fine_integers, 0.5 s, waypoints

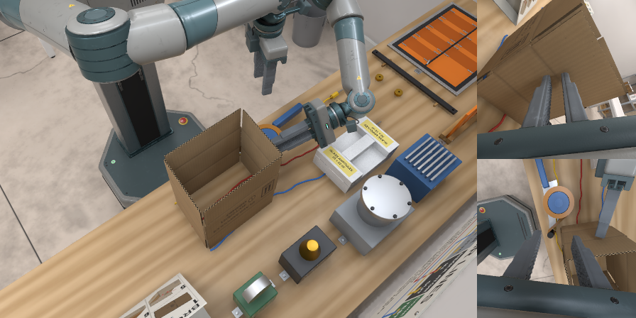R 512 163 325, 1 0 -100, 94 -34 1, 50. L 623 118 191, -24 -93 -28, -47 -14 87, 17. Base. Camera 981 -294 1053, -39 32 -87, 61 79 2
51213,16254,32468,25684,18031,83,4978,62325,11835,19101,17436,-6219,1229,1729,0,0,0

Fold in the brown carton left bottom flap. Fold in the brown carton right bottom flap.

53679,1189,35008,29799,9776,-60,4978,60986,12096,21386,18332,-10702,3215,1428,8,-11,2
